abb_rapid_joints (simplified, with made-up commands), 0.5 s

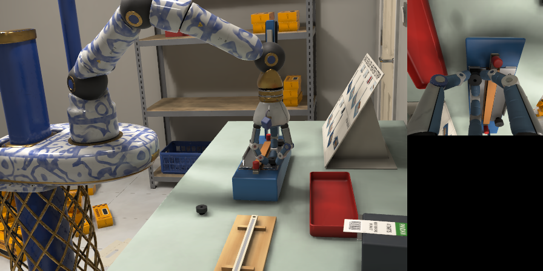R joints 34 50 41 83 -36 60 -136, 593 -83 961, 0 0 -100, -87 49 0, 21, tips 0 -18 146, 16 10 146, -15 10 146. Torso joints 594. Base. Camera 764 -1236 1367, -28 92 -28, 96 27 -7
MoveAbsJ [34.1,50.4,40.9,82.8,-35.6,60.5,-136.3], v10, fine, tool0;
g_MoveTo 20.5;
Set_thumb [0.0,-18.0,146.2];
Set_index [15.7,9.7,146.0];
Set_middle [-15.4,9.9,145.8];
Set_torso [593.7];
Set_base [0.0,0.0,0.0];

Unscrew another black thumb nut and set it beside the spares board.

MoveAbsJ [29.3,47.0,32.2,82.9,-27.2,58.1,-101.1], v80, fine, tool0;
g_MoveTo 27.7;
Set_thumb [0.0,-21.3,146.6];
Set_index [18.5,10.7,146.4];
Set_middle [-18.5,11.5,146.3];
Set_base [0.0,0.2,0.0];
